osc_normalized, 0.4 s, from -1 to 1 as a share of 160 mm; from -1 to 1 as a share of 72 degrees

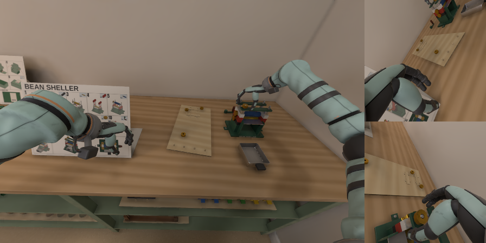R 589 -450 178, -1 6 -100, 94 34 1, 58, tips 12 4 105, 20 74 106, 5 74 105. L 460 84 162, 0 0 -100, -76 65 0, 30, tips 12 -18 105, 20 -61 105, 5 -61 105. Base. Camera 175 -24 475, 75 -22 -63, -24 -97 4

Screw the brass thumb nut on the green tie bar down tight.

[0.044, 0.018, 0.019, 0.004, -0.098, 0.017, -0.43, 0.000, 0.000, 0.000, 0.000, 0.000, 0.000, 0.000, 0.000, 0.000, -0.003, 0.001, 0.001, 0.000, 0.000, 0.000, 0.26, 0.000, 0.000, 0.000, 0.000, 0.000, 0.000, 0.000, 0.000, 0.000, 0.000, 0.000, 0.000]
